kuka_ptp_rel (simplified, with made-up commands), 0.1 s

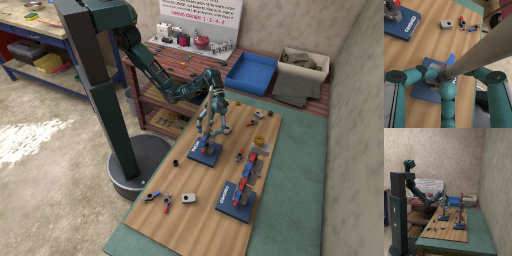R joints 63 40 98 -36 -87 155, 172 -537 151, -61 -32 -72, -37 92 -9, 40, tips 0 -29 146, 30 17 153, 19 -11 99. Torso joints 546. Base. Camera -241 -1007 842, 39 56 -73, 83 -56 2

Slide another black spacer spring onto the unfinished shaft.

PTP_REL {A1 -1.84, A2 -1.13, A3 3.76, A4 1.15, A5 -1.70, A6 -2.18}
GRIP(40.7)
SET_thumb({thumb_x 0.0, thumb_y -1.4, thumb_z 0.7})
